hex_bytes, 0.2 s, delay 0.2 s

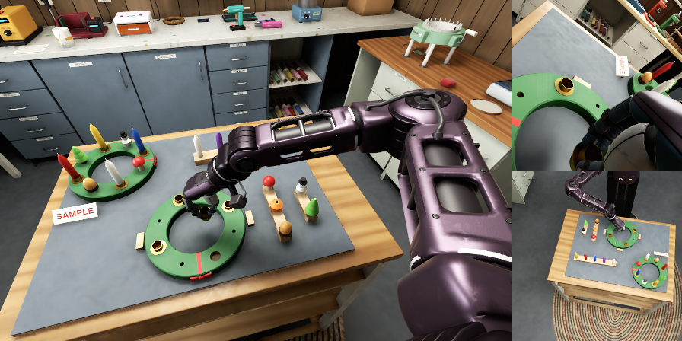R -114 446 305, 0 100 1, -100 0 7, 13, tips 13 26 105, 20 51 105, 4 54 105, -8 34 48, -18 34 43. Base. Head -20 46. Camera 1402, 0 72 69, 100 0 0

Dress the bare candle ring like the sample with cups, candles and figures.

9177A785E7EC800786FF0800800800800800800800800800800800800800800800800800800800800
